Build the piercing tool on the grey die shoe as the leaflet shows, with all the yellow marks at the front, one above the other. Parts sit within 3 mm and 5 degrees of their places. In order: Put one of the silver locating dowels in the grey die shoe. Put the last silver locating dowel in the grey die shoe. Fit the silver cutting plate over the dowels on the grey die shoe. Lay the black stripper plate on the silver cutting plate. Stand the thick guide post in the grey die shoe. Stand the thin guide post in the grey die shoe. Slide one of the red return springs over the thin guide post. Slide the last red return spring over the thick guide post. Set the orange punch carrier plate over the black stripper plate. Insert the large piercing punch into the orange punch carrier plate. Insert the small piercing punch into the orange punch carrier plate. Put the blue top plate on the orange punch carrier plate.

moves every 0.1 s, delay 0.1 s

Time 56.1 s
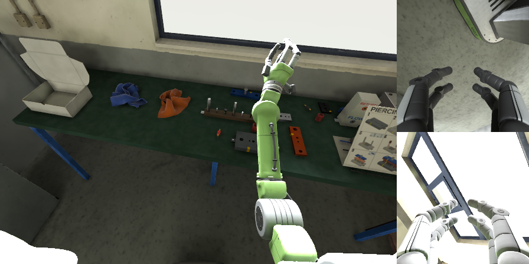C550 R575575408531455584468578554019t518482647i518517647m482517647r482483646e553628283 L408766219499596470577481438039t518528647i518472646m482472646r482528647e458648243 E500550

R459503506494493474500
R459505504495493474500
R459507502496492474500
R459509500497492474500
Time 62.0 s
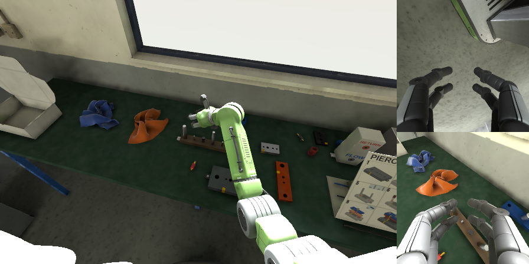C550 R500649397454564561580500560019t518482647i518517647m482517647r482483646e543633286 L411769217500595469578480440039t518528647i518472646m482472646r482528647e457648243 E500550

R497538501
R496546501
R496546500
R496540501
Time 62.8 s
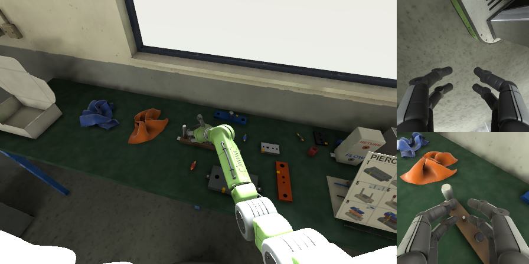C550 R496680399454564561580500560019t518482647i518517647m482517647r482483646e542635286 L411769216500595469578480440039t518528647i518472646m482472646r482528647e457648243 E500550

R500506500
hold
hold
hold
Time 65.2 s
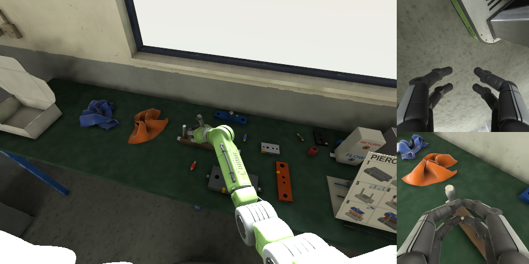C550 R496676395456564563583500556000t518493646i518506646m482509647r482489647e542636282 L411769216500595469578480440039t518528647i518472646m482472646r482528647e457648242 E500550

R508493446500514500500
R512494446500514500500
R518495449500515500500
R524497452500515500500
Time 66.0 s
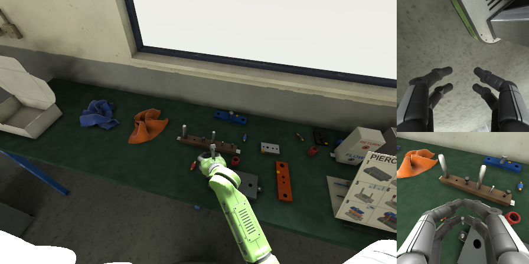C550 R514672355486564576598501517000t518493646i518506646m482509647r482489647e552645240 L411769217500595469578480440039t518528647i518472646m482472646r482528647e457648243 E500550

R546504474500515499500
R549505481500514499500
R549505486500513500500e501498477
R547506489500512500500e497499481
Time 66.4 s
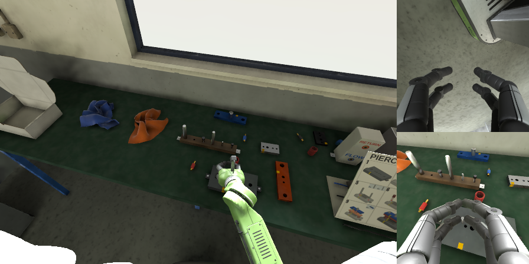C550 R535673345502564577600501496000t518493646i518506646m482509647r482489647e557643226 L411769217500595469578480440039t518528647i518472646m482472646r482528647e456648243 E500550

R537505493500508499500e495499486
R527503495500504499500e494498490
R515501497e496498495
R505500498500501500500e499499498
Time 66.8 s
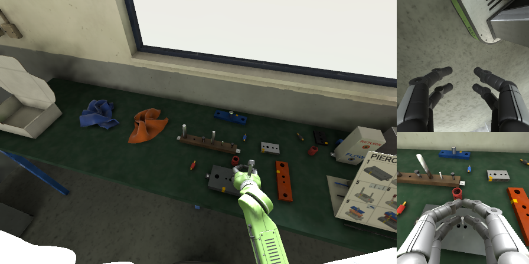C550 R549674342510564576599501487000t518493646i518506646m482509647r482489647e555642219 L411768217500595469578480440039t518528647i518472646m482472646r482528647e457648243 E500550

Re501500500
R500501500
R500501500
R500504497
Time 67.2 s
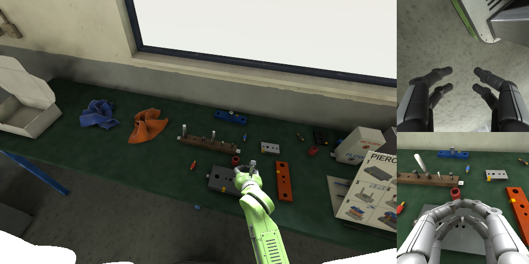C550 R550675342510564576599501486000t518493646i518506646m482509647r482489647e555642218 L411768217500595469578480440039t518528647i518472646m482472646r482528647e457648243 E500550

R500508495
R500508496501500500500
R500506498
R500506499
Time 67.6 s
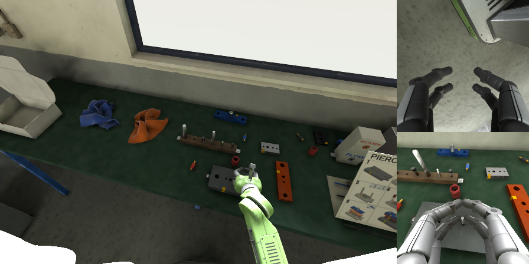C550 R550677340510564577599501486000t518493646i518506646m482509647r482489647e556642217 L411768217500595469578480440039t518528647i518472646m482472646r482528647e457648243 E500550

R500506500
R500505500
R500504500
hold
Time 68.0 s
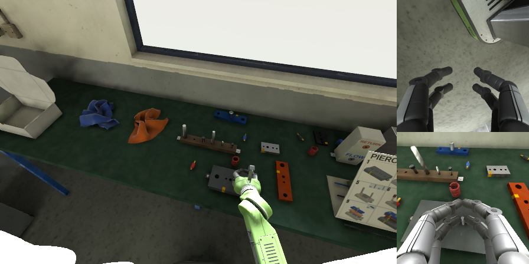C550 R549680340510564577599501486000t518493646i518506646m482509647r482489647e556642216 L411768217500595469578480440039t518528647i518472646m482472646r482528647e457648243 E500550

R501501499
hold
R500500500
hold
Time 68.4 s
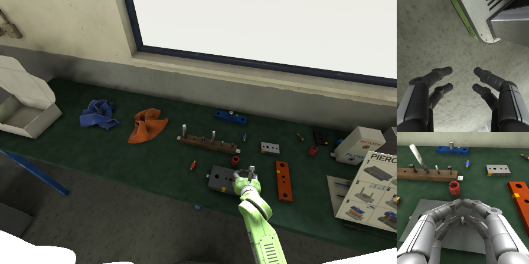C550 R550680340510564577599501486000t518493646i518506646m482509647r482489647e556642216 L411768217500595469578480440039t518528647i518472646m482472646r482528647e457648243 E500550

R500504500
R500507500r500505498
R500505500t500499500i500501500m500498499r500503499
Rt500494500i500507500m500504499r500497499
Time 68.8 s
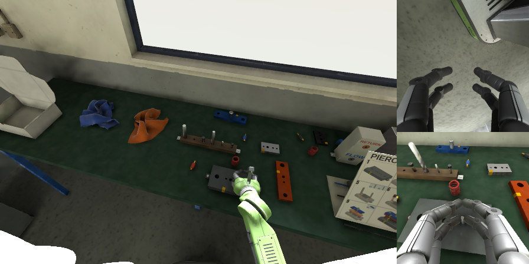C550 R549682340510563577599501486000t518493646i518506646m482509647r482489647e556642216 L411768217500595469578480440039t518528647i518472646m482472646r482528647e457648243 E500550

Rt500491501i500511501m500508500r500494500
Rt500492501i500510501m500508500r500493500
hold
Rt500498500r500498500
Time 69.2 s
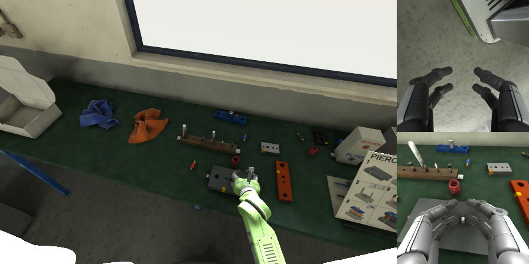C550 R549682340510564577599501486016t518484647i518516647m482516647r482483646e556642216 L411768217500595469578480440039t518528647i518472646m482472646r482528647e457648243 E500550

Rm500501500
R500498499
R500491498500499500500
R498483498500497500500
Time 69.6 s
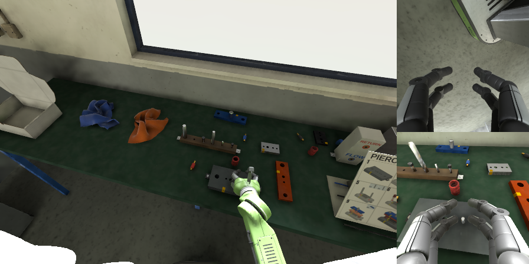C550 R549682340510564577599501486018t518483647i518517647m482518647r482482646e556642216 L411768217500595469578480440039t518528647i518472646m482472646r482528647e457648243 E500550

R496481508500492500500
R494484520501486500500
R493490528502482500500
R492496531502481500500
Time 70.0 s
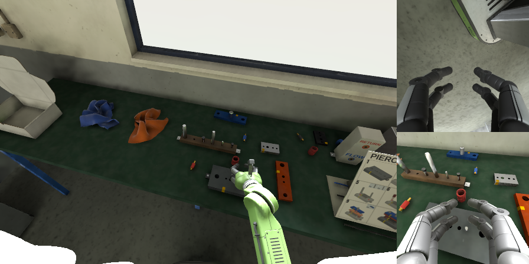C550 R547675346499563578600500501018t518483647i518517647m482518647r482482646e553642219 L411768217500595469578480440039t518528647i518472646m482472646r482528647e457648244 E500550

R492499533502481501500
R493500533501480501500
R492499532501480501500
R492499532502481500500
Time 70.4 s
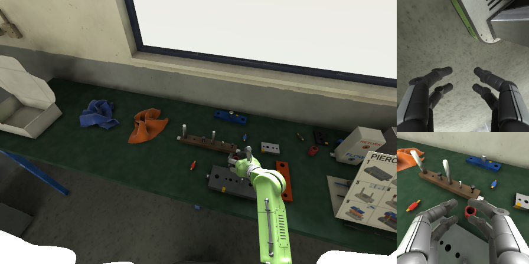C550 R543674360476561575595501530018t518483647i518517647m482518647r482482646e551645234 L411768217500595469578480440039t518528647i518472646m482472646r482528647e457648243 E500550

R492499532502481500500
R492499533502481501500
R492500532501481501500
R492500532501481501500
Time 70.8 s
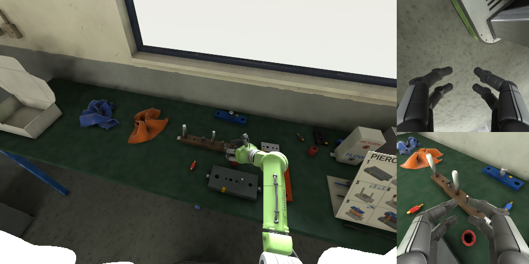C550 R539674374455559567583500556018t518483647i518517647m482518647r482482646e553645253 L411768217500595469578480440039t518528647i518472646m482472646r482528647e457648243 E500550

R492502531501484501500
R492507529501489500500
R490512523501494500500
R490516516500497500500
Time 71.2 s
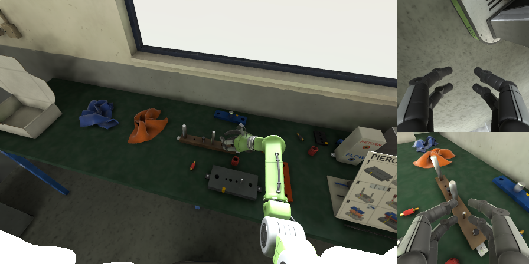C550 R534677387441557557569500572018t518483647i518517647m482518647r482482646e557640273 L410768216500595469578480440039t518528647i518472646m482472646r482528647e457648243 E500550

R494516508
R497513502
R499507499
hold
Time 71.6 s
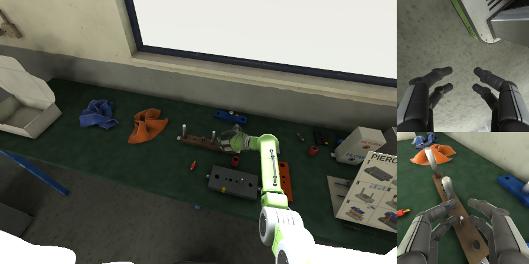C550 R532683390440558556568500573018t518483647i518517647m482518647r482482646e557638280 L411768216500595469578480440039t518528647i518472646m482472646r482528647e457648243 E500550

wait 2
R499499499501500500500t500501500i500498500m500498500r500501500
R498498498t500505499i500492498m500493498r500507498
Rt500502500i500497500m500498500r500502500
Rt500505500i500495500m500495500r500504500
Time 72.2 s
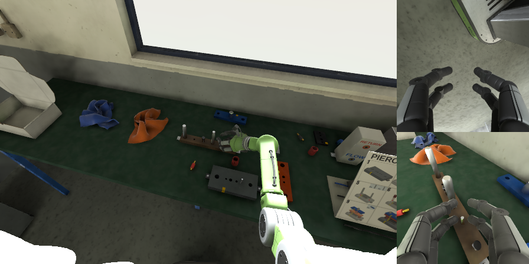C550 R532683390440557556568500573015t518484646i518515647m482516646r482484646e557638279 L411768216500595469578480440039t518528647i518472646m482472646r482528647e457648243 E500550

Ri500496501r500503501
Rt500504500m500496500
Rt500505500i500495500m500495500r500504500
Ri500494500m500495500r500505500
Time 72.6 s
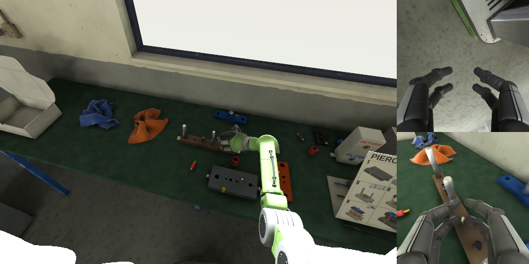C550 R531683390440557556568499573005t518489646i518510647m482512646r482488647e557639279 L411768217500595469578480440039t518528647i518472646m482472646r482528647e457648243 E500550

Rt500505500m500500501r500501500
Rt500501500i500497499m500497499r500503499
R500496499t500507496i500489494m500488494r500512494
R500493499t500507496i500488493m500486494r500513494
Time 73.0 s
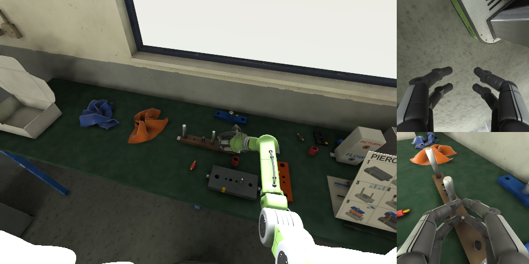C550 R532683390440557556568499573000t518493647i518506648m482511647r482489647e557639279 L411768217500595469578480440039t518528647i518472646m482472646r482528647e457648243 E500550

R500489499t500502499i500496498m500494498r500505498
R500487498m500495498
R500485494500503500500t500501499i500497498
R500486488500507500500i500497498
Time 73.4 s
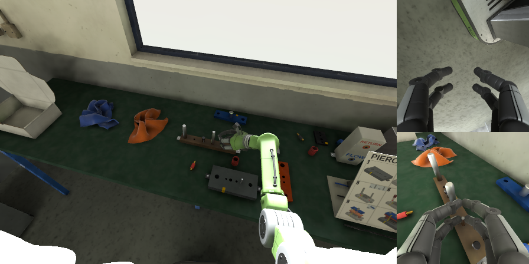C550 R531679390440557556568499573000t518493646i518505646m482510647r482490646e557638278 L411768216500595469578480440039t518528647i518472646m482472646r482528647e457648243 E500550

R500491477500512500500
R500494469500516500500
R499495465500518500500
R499495465501519500500
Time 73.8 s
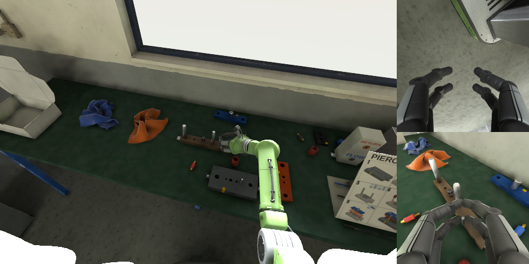C550 R532675381451558565580500561000t518492646i518505646m482510647r482490646e554643264 L410768216500595469578480440039t518528647i518472646m482472646r482528647e457648243 E500550

R499496465501520501500
R499496466500519501500
R500497466500519500500e501502457 Le500499500
R500498466500519500500t500503499i500496499
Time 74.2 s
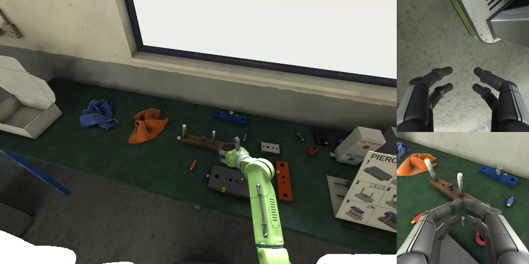C550 R532673367471557577594500535000t518492646i518505646m482510647r482490646e551645243 L411768217500595469578480440039t518528647i518472646m482472646r482528647e457648243 E500550

R500502466500519500500
R500504467500517500500
R501504470501512500500
R502504475501507500500
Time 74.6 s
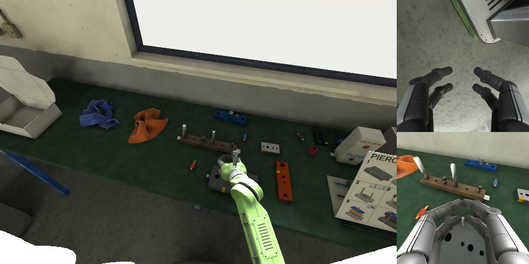C550 R532673353493557582600500509000t518493646i518505646m482510647r482490646e555644227 L411768217500595469578480440039t518528647i518472646m482472646r482528647e457648243 E500550

R501503486
Rt500502499i500497498
hold
R501500500
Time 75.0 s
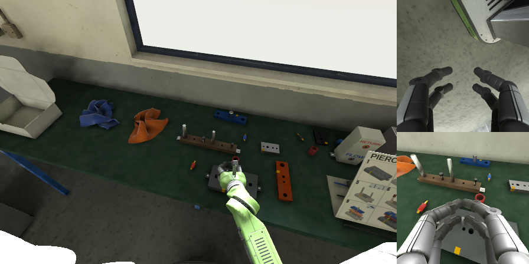C550 R533674346498557582600500503000t518493646i518505646m482510647r482490646e558643222 L411768217500595469578480440039t518528647i518472646m482472646r482528647e457648243 E500550

hold
hold
R500504496499500500500
R501508494
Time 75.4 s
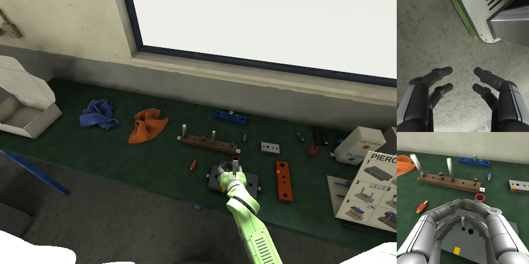C550 R533674346498557582600500503000t518493646i518506646m482510647r482490646e558643221 L411768217500595469578480440039t518528647i518472646m482472646r482528647e457648243 E500550

R501508495i500496499
R501506498
R500505499
R500505500
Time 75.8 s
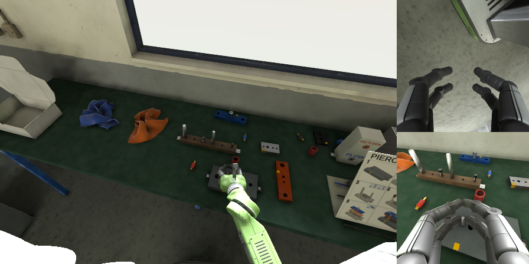C550 R533677344498557582600500503000t518493646i518506646m482510647r482490646e559643220 L411768217500595469578480440039t518528647i518472646m482472646r482528647e457648243 E500550

R500506500
R500505500
hold
hold
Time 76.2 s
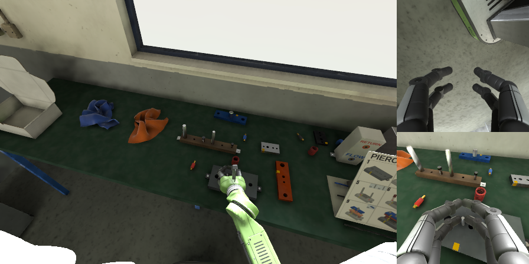C550 R533680344498557582600500503000t518492646i518505646m482510647r482490646e559643220 L411768217500595469578480440039t518528647i518472646m482472646r482528647e457648243 E500550

hold
R501504500
R501508500
R500506499t500499500i500500499m500498499r500502499
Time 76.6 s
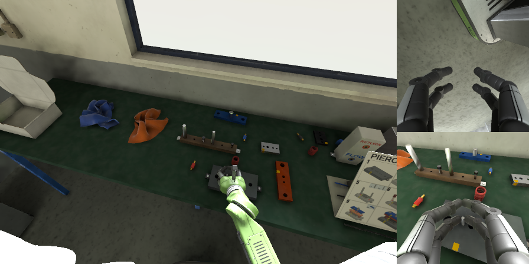C550 R533681344498557582600500503000t518492646i518505646m482510647r482490646e559643220 L411768217500595469578480440039t518528647i518472646m482472646r482528647e457648243 E500550

Rt500494501i500507500m500503500r500497500
Rt500491501i500511501m500507500r500494500
Ri500511501m500508500r500493500
Rt500495500m500506500
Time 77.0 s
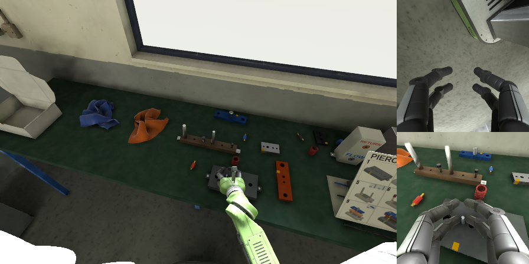C550 R533682344498557582600500503011t518486647i518512646m482513647r482486646e559643220 L411768217500595469578480440039t518528647i518472646m482472646r482528647e457648243 E500550

Rm500503500r500497500
Rr500499500
R501498500t500498500i500503500m500502500r500498500
R501491497499499499500t500492500i500508500m500508500r500492500
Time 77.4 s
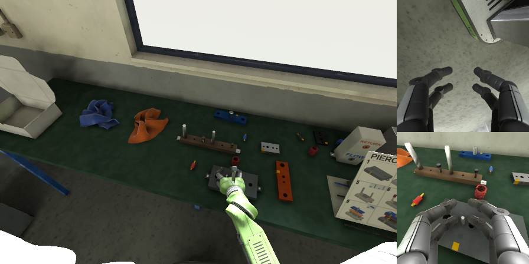C550 R533682344498557582600500503019t518483647i518517647m482518647r482482646e559643220 L411768217500595469578480440039t518528647i518472646m482472646r482528647e457648243 E500550

R503485494497498499500t500487500i500513500m500513500r500487500
R508485494494494498500t500483500i500517500m500517500r500483500
R513488496491490497500t500482500i500519500m500518500r500482500
R515490497489488497500t500487500i500515500m500514500r500486500
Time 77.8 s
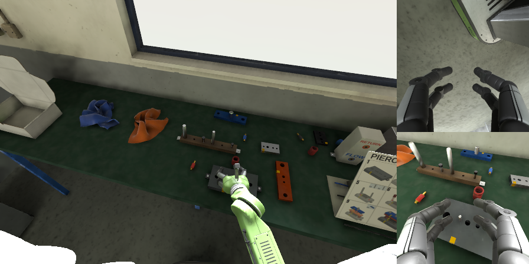C550 R536677342494563578600498509047t518468647i518531647m482531647r482469647e558642219 L411768217500595469578480440039t518528647i518472646m482472646r482528647e457648243 E500550

R515491498488487497500t500492500
R515491499488486497500
R516492499488486497500
R516493499488487497500
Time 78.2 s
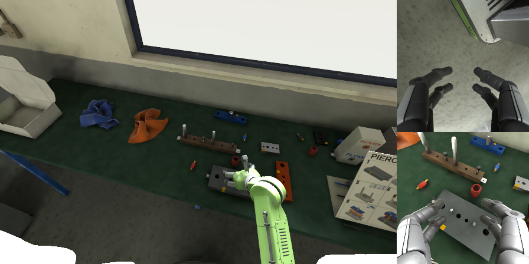C550 R542673341483575564596496529070t518457647i518543647m482542647r482458647e552642224 L411768217500595469578480440039t518528647i518472646m482472646r482528647e457648243 E500550

R516492499488487497500e499503534 Le500499500
R517492498488487496500
R518491498489488496500
R520491497492492497500
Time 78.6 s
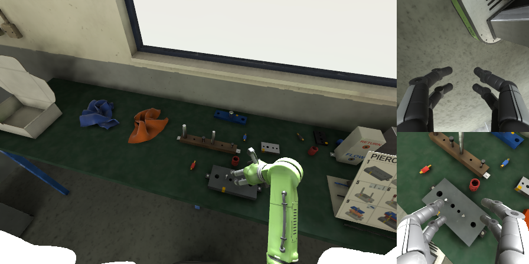C550 R549670340477586546588498548070t518457647i518543647m482542647r482458647e551642237 L411768217500595469578480440039t518528647i518472646m482472646r482528647e457648243 E500550

R519491497495495499500
R512494497
hold
hold
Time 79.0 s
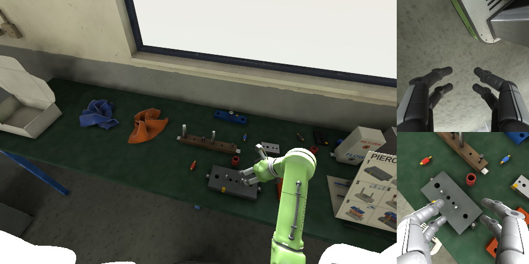C550 R555667338475589539584500554070t518457647i518543647m482542647r482458647e552641245 L410768217500595469578480440039t518528647i518472646m482472646r482528647e457648243 E500550

hold
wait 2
R500500500
R500501500
hold
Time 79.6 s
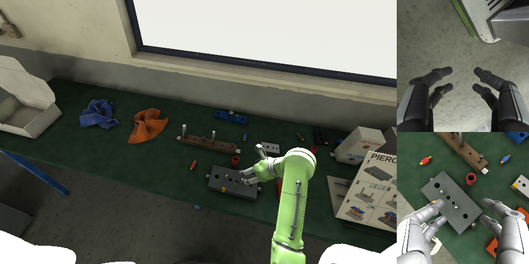C550 R555667338475589539584500554070t518457647i518543647m482542647r482458647e552641245 L411768217500595469578480440039t518528647i518472646m482472646r482528647e457648243 E500550

hold
hold
B502497502
B506489507
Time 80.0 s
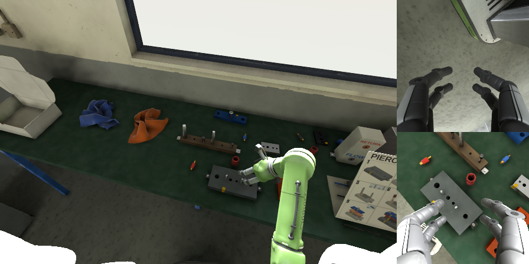C550 R555668339475589539584500554070t518457647i518543647m482542647r482458647e552641245 L411768217500595469578480440039t518528647i518472646m482472646r482528647e457648243 E500550

B512478515
R503501502499500500500 B519467523
B525458530
B529452534
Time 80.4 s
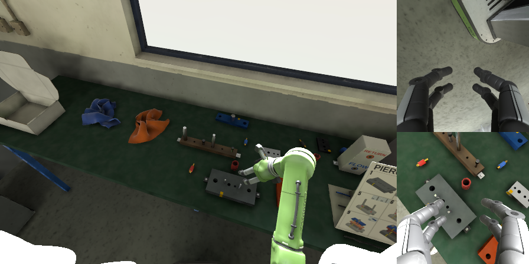C550 R556667339476589539584499554070t518457647i518543647m482542647r482458647e552641245 L412769218501595469578480440039t518528647i518472646m482472646r482528647e457648244 E500550

B532448537
B533447538
B532448537
B529452534
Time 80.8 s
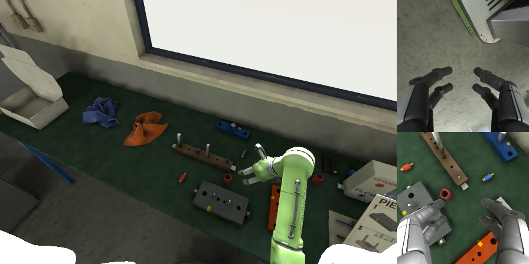C550 R554668339475589538584500554070t518457647i518543647m482542647r482458647e549641243 L410768217500595469578480440039t518528647i518472646m482472646r482528647e453648242 E500550

B526458530
R499499498 B520466524
B514476517
B508487510
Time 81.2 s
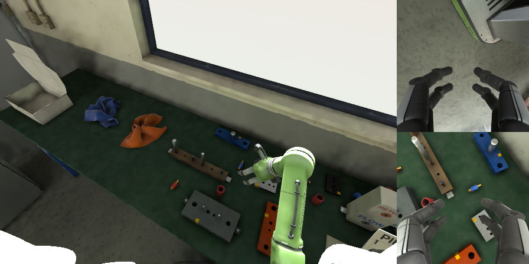C550 R554668338475589538584500554070t518457647i518543647m482542647r482458647e549640243 L409768216500595469578480440039t518528647i518472646m482472646r482528647e454648242 E500550

hold
hold
hold
hold
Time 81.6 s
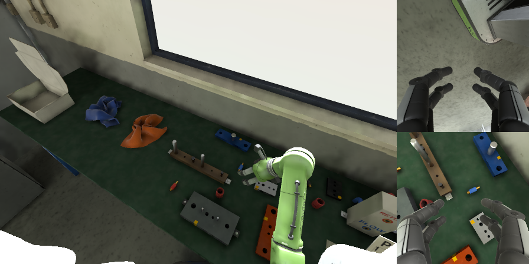C550 R555667338476589539584500554070t518457647i518543647m482542647r482458647e552641245 L410768217500595469578480440039t518528647i518472646m482472646r482528647e457648243 E500550

hold
hold
R505503500499498499500
R506505499497495497500
